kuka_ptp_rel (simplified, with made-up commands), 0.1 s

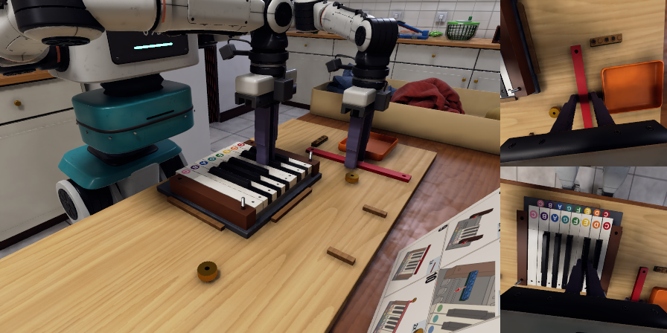R joints 103 8 -97 86 -76 86 -103, 441 20 872, 0 0 -100, 0 100 0, 10. L joints 100 31 -105 73 101 -83 40, 561 201 832, 0 0 -100, 1 100 0, 37. Torso joints 256. Base. Camera 767 -443 1145, -55 70 -46, 79 62 0

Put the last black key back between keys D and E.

R: GRIP(25.1)
L: PTP_REL {A1 -0.02, A2 -0.02, A3 -0.01, A4 -0.03, A5 -0.01, A6 -0.01, A7 0.23}
L: GRIP(16.1)
